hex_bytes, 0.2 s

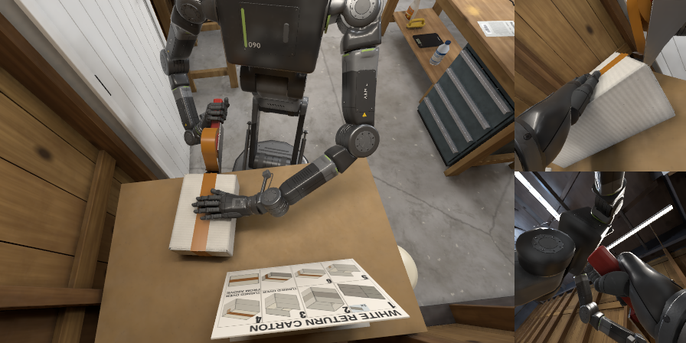R -125 708 622, 99 -17 -3, -16 -98 11, 0, tips 56 67 95, 20 35 76, 5 35 76, -8 27 74, -17 22 73. L -157 827 276, -44 90 2, 89 45 -5, 29, tips 55 -104 74, 26 -144 97, 4 -153 101, -18 -145 97, -40 -123 85. Base. Camera 874, -4 89 45, 100 4 0

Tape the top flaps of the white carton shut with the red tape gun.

7FB7EC7F4800800800FFF800800800800800800800800800800800800800800800800800800800800800BA28008008008057FB7F47FC7EE7F9800800800800800800800800800
